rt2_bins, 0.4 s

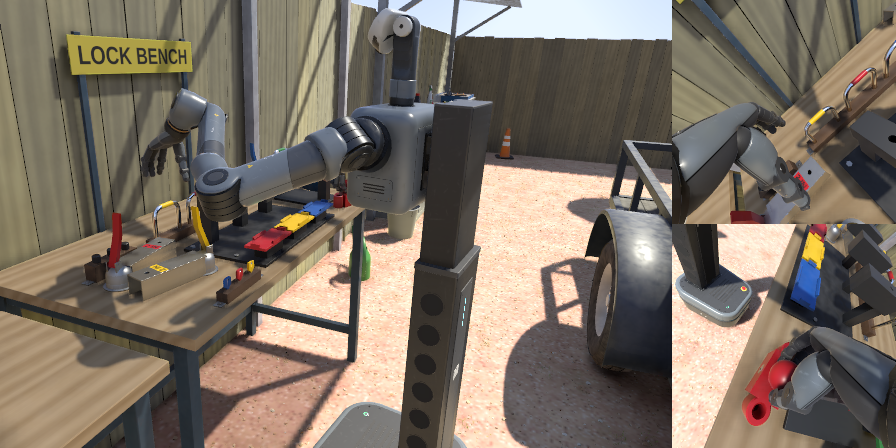R 481 -531 939, -4 -31 -95, 12 94 -31, 39, tips 16 18 123, 26 73 125, 6 74 125, -14 68 121. L 620 247 1112, 0 -1 -100, -100 1 0, 96, tips 17 13 122, 29 -106 123, 6 -107 125, -18 -107 121. Base. Camera -433 1167 1437, 47 -82 -33, -86 -50 3

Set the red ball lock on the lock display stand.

0 119 144 176 127 128 130 192 128 128 128 128 128 128 128 127 127 128 128 128 128 128 128 128 128 128 0 128 128 128 128 128 128 128 128 128 128 128 128 128 128 128
